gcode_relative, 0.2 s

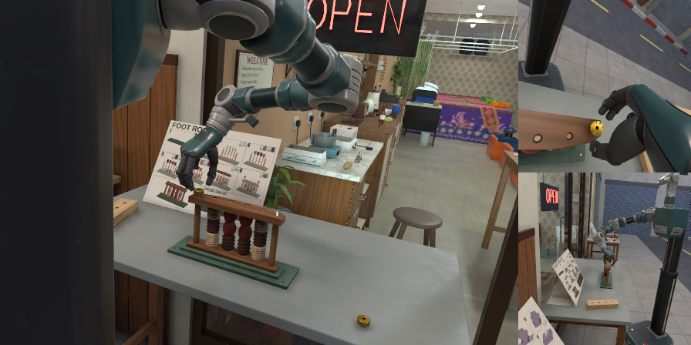R 475 -93 191, 2 -1 -100, -67 75 -2, 41, tips 15 19 124, 24 75 125, 6 75 125, -10 40 66, -22 39 59. Base. Camera -457 -191 504, 96 -5 -28, -3 -100 9

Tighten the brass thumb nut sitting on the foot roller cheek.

G91 G1 X-0.6 Y0.6 Z-0.4 A0.1 B-0.1 C24.2 S41.1
